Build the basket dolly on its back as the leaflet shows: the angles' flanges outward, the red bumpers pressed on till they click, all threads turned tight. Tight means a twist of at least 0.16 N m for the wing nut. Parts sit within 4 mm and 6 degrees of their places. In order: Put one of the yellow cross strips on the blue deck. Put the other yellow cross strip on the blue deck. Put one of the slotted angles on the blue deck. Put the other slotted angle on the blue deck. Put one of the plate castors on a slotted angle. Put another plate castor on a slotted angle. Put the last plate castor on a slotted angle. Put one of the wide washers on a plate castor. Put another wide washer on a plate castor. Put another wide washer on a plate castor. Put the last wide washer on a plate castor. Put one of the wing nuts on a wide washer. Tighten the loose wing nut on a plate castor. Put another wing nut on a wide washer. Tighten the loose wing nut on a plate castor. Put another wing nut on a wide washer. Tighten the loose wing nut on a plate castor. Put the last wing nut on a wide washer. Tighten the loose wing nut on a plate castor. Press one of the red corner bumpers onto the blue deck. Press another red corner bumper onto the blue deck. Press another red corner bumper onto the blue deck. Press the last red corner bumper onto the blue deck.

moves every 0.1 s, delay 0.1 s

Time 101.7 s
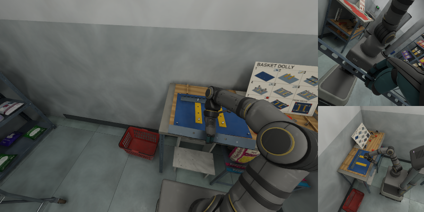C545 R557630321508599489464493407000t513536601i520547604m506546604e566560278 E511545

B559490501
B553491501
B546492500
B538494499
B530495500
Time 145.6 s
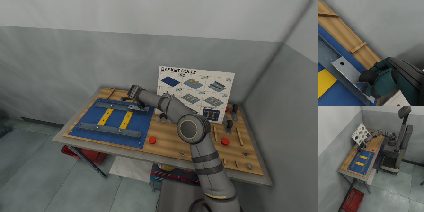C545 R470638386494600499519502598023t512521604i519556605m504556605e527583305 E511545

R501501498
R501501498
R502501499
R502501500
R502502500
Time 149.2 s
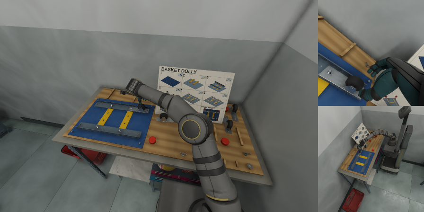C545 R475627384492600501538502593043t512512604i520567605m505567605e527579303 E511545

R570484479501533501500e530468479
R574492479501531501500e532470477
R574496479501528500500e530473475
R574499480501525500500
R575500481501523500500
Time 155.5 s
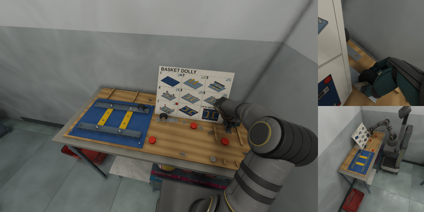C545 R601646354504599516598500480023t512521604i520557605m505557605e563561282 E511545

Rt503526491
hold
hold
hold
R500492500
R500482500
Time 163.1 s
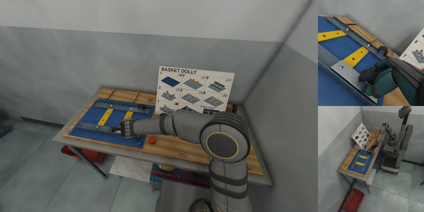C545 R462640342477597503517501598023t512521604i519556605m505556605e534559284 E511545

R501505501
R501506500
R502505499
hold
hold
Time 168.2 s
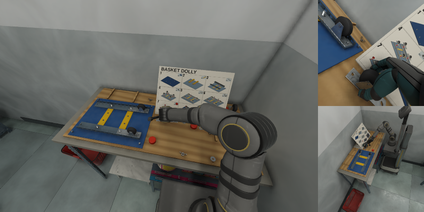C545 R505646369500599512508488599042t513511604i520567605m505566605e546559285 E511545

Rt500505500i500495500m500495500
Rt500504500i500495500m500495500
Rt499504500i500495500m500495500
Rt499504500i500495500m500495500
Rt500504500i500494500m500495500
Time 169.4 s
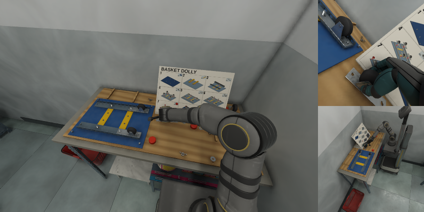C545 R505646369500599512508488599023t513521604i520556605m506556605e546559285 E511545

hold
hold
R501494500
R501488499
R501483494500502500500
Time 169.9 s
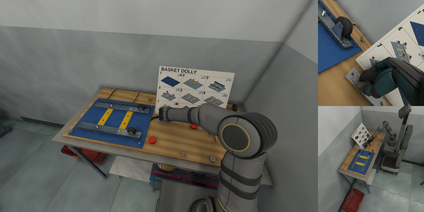C545 R505645369500599512508488599023t513520604i520556606m505556605e546559285 E511545

R499482488499503500500
R493484480499504500500
R486488478499505500500
R479491484499504500500
R477493494499503500500
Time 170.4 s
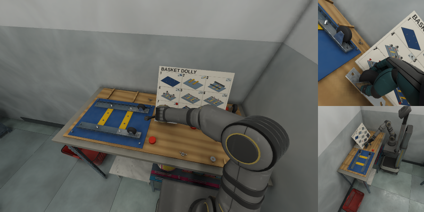C545 R502639362501599511514489598023t513520604i520556606m505556605e544555279 E511545

R484495501
R492497502
hold
hold
hold
B500503500
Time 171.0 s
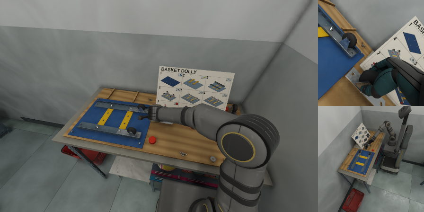C545 R497637362501599510515490598023t513520604i520556606m505556605e542556280 E511545

Rt502527490 B500511500
B500522500
B500534500
B500545500
B500554501
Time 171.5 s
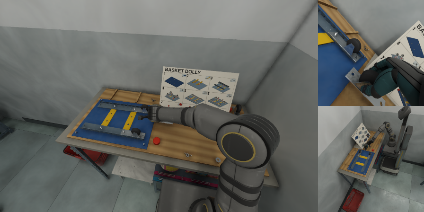C545 R496637362501599510515490598023t513521604i520556606m505556605e541556280 E511545

B500560501
B500564500
B500567500
B500566500
B500563500
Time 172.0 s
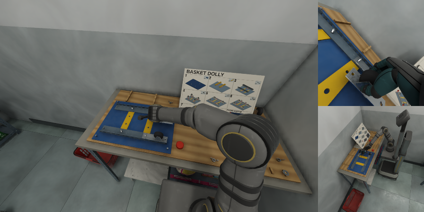C545 R497637362501599510515490598023t513521604i520556606m505556605e542556280 E511545

B500558500
B500551501
B500542501
B500532500
B500520500
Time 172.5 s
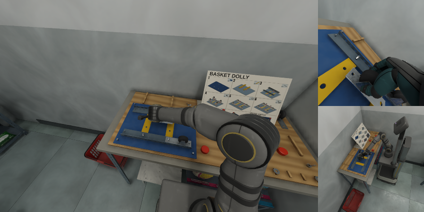C545 R497637362501599510515490598023t513521604i520556606m505556605e543556280 E511545

B500508500
hold
hold
hold
hold
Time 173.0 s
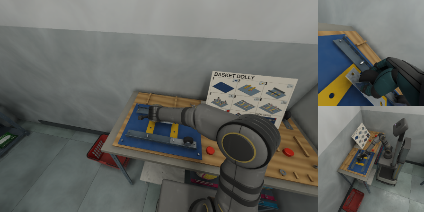C545 R497637362501599510515490598023t513521604i520556606m505556605e542556280 E511545

hold
hold
R490495512
R477490524t501526491i499486495
R464486537500501500500
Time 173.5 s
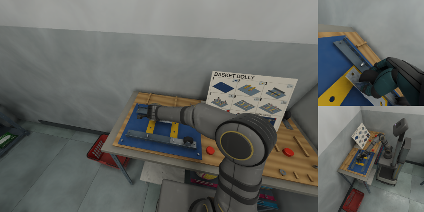C545 R494636364501599510515490598023t513521604i520556606m505556605e542557281 E511545

R459484542500502500500
R457487543499502501500
R459493540499502501500
R471505529
R484514517t504527490
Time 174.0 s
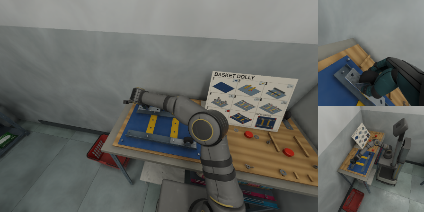C545 R476632382501600508518492598023t511520604i521555605m505556605e533571298 E511545

R495513506
R499506502
hold
hold
hold
R501500499499501499500
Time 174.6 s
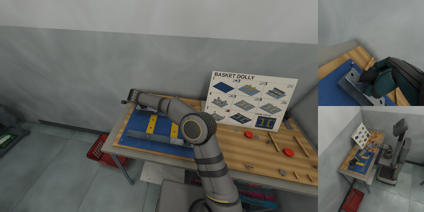C545 R474636385501600509518491598023t512520604i521555605m505556605e528577302 E511545

R500501499498502499500
R500504499497503498500
R500505500497503498500
R501504501498502498500
R501503501
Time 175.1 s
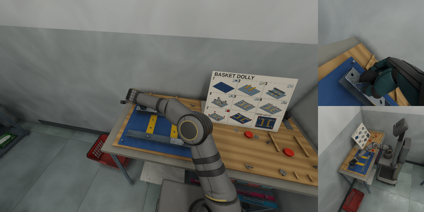C545 R473638385503600506521494597023t512520604i521555605m505556605e526579303 E511545

R501502500
R500501499t505527490
R500501498
R501501498
R502501499
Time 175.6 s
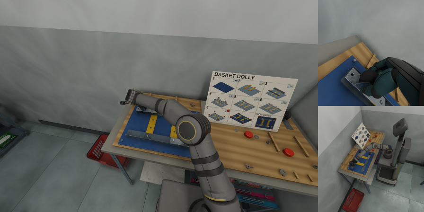C545 R473639384504600505522494597023t512520604i521555605m505556605e525580303 E511545

R503501500
R502502501
R501502501
R500502500
R500502499
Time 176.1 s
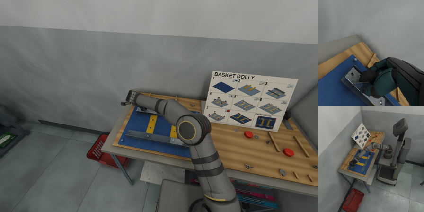C545 R473640385504600505522494597023t513520604i521555605m505556605e525580303 E511545

R501504499
R501506499
R501505500
hold
hold
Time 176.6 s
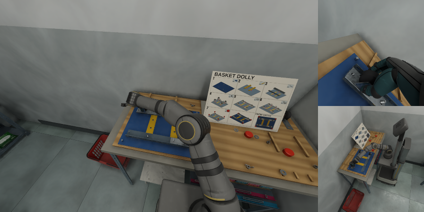C545 R473642385504600505522494597023t512520604i521555605m505556605e525581303 E511545

R501500500t504521494i498490497m500491497
Rt501507499i499496499m500497499
Rt500499500i500501500m500501500
Rt500499500
Rt500499500i500502500m500502500
Rt500499500i500502500m500502500
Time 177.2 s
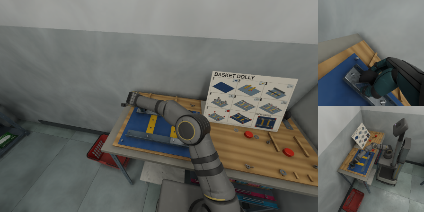C545 R473643385504600505522494597027t512517605i521557605m505558605e525581304 E511545

Rt500496499i500506500m500506500
Rt500493499i500510500m500508500
R501499500t500495500i499511500m500507500
Ri499510500
Ri499504500
Ri500499500
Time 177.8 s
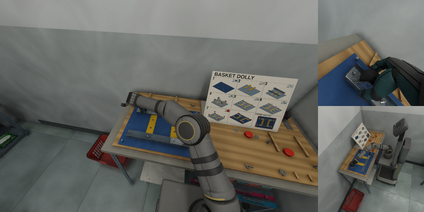C545 R473643385504600505522494597043t512511604i520568605m505566605e525581304 E511545

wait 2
R501497500i500499500
R501488500i500499500
R502477499
R504469498500501501500e505492497
R508466497500503501500
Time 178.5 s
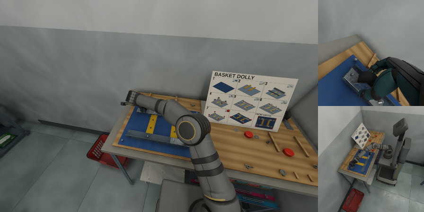C545 R473639385504600505522494597043t512511605i520567605m505567605e525580303 E511545

R521469491500506502500
R534473485499508503500
R547479480499510504500
R552484479499510504500
R547490481499509504500
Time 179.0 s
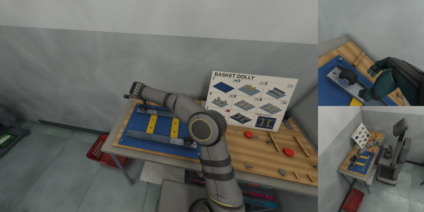C545 R484626380501600505531495595043t512511605i520567605m505567605e534570297 E511545

R536493486499507503500
R522496492
hold
hold
hold
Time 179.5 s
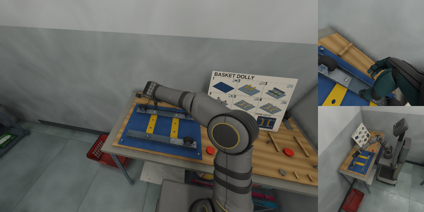C545 R498623374497600504539497592043t512511605i520567605m505567605e541561288 E511545

B500499500
B500494500
B500484500
B500471500
B500460500
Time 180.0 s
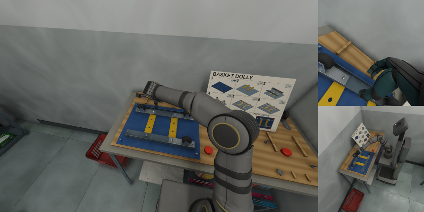C545 R498623374498600504539498592043t512511605i520567605m505567605e541561289 E511545

B500451500
B500443500
R501500500 B500438500
B500435499
B500434499
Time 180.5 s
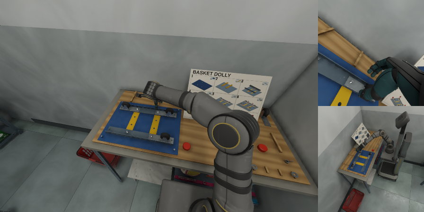C545 R498623374497600504539498592043t512511605i520567605m505567605e538561289 E511545

B500435500
B500439500
B500446500
B500454500
B500463500
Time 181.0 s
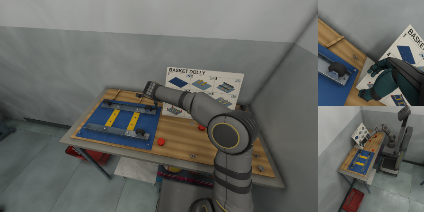C545 R497623374497600504539498592043t512511605i520567605m505567605e538561289 E511545

B500474500
B500486500
hold
hold
hold
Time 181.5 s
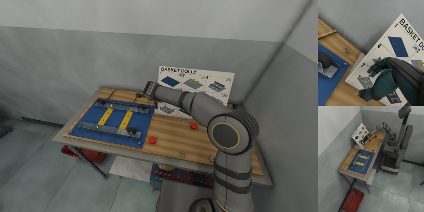C545 R498623374497600504539498592043t512511605i520567605m505567605e541561289 E511545

hold
hold
R514499500500501501500
R529498499500502501500
R548497495500505502500
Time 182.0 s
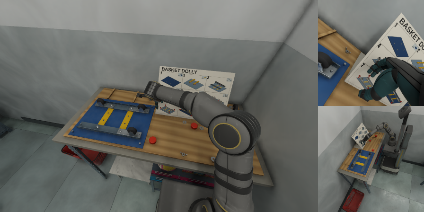C545 R500623374497600504540498592043t512511605i520567605m505567605e542561288 E511545

R560497491500507503500
R568496487500509504500
R571496485500510504500
R572496484500512504500
R572497485500513505500
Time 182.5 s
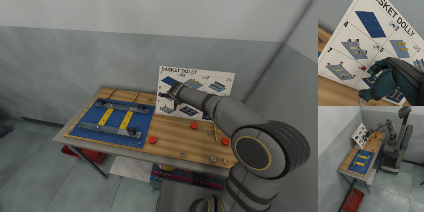C545 R527622370492600505551500586043t512511605i520567605m505567605e547554275 E511545

R572497486500514506500
R572497488500516506500
R573498491501517507500
R573499494502518507500
R574500498503520507500
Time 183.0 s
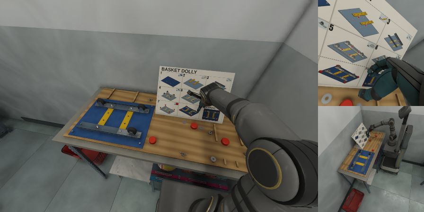C545 R559621364484598509570505572043t512511605i520567605m505567605e548551265 E511545

R573502502503521508500e524506509
R572503507504523508500e530509514
R572504512505524508500
R570506517506525508500
R567508522507526508500
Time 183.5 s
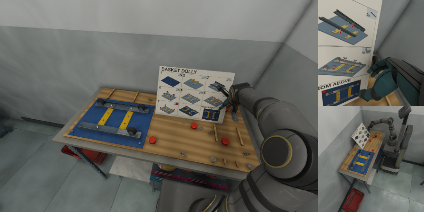C545 R591622367477595522589512545043t512511605i520567605m505567605e558553269 E511545

R564511528508528508500
R560514533508529507500
R551518536509528506500
R541520535509526505500
R526522525508520503500
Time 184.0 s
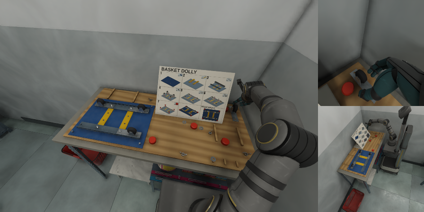C545 R619627380479588542598521506043t512511605i520567605m505567605e572566284 E511545

R513522515506513501500
R503515506503507500500
R500507502
hold
hold
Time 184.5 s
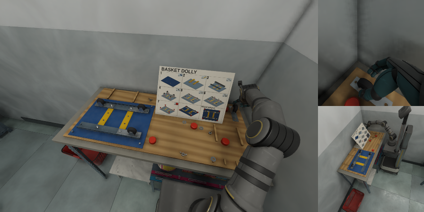C545 R624634386485585550597523491043t512511605i520567605m505567605e574574292 E511545

hold
hold
hold
R499500500
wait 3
R501500501493500501500
R501501502487500503500
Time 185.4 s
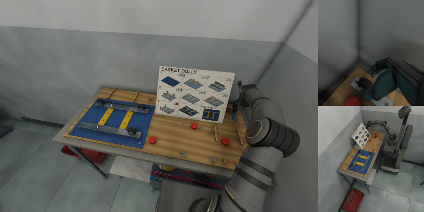C545 R623634386485585551597523491043t512511605i520567605m505567605e573574292 E511545

R501507503486500503500
R500513502490499503500
R500520501
R500524500
R500523500
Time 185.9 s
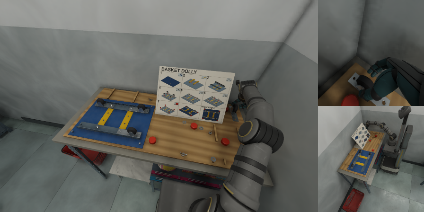C545 R624639386481591536596525488043t512511605i520567605m505567605e575583298 E511545

R500518499
R500510500
hold
hold
hold
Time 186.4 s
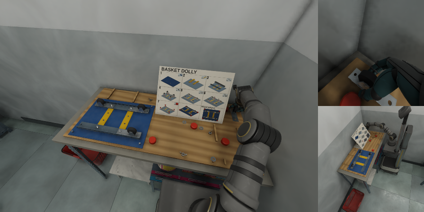C545 R623646386481591536596525488043t512511605i520567605m505567605e575585299 E511545

Rt501503500i500497500m500497500
Rt501505500i500495500m500495500
Ri500495500m500495500
Rt500505500i500495500m500495500
Rt500504500i500495500m500495500
Rt500504500i500495500m500495500
